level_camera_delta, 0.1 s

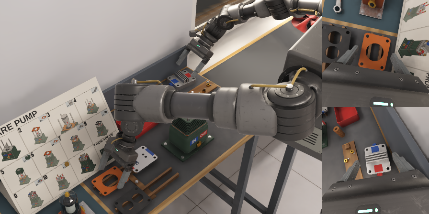R 115 1061 1411, -59 70 -40, -57 0 82, 94. L -161 1091 855, -37 87 -34, -67 1 75, 94. Camera 1128, 0 67 74, 100 0 0

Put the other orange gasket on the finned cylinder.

R500500500 L499507499500500500500
